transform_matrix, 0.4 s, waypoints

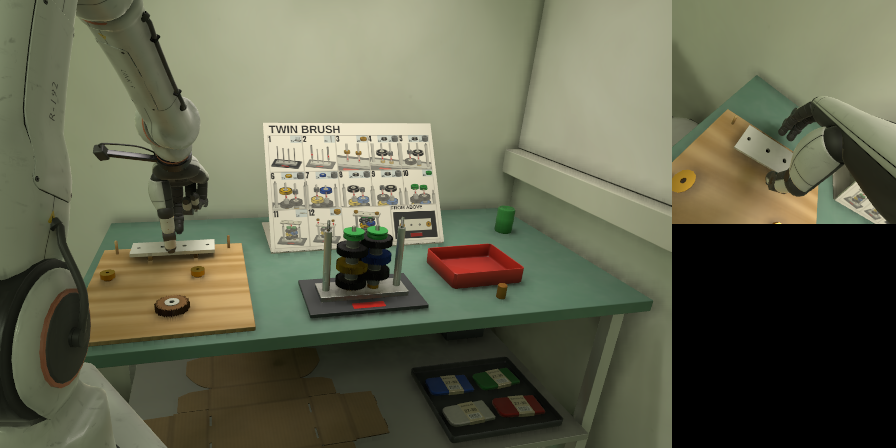R 470 493 57, 0 0 -100, 54 84 0, 75, tips 21 18 177, 34 115 178, 9 115 178, -14 57 94, -30 55 85. Base. Camera 8 -399 459, 69 63 -36, 69 -72 5
matrix: -0.844 0.536 0.005 0.470 0.536 0.844 0.003 0.493 -0.003 0.005 -1.000 0.057; gripper: 0.075; thumb: 0.021 0.018 0.177; index: 0.034 0.115 0.178; middle: 0.009 0.115 0.178; ring: -0.014 0.057 0.094; little: -0.030 0.055 0.085
base: 0.000 0.000 0.000

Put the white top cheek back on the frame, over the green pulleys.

matrix: -0.844 0.536 0.005 0.472 0.536 0.844 0.004 0.492 -0.003 0.006 -1.000 0.057; ring: -0.014 0.057 0.093; little: -0.030 0.056 0.084
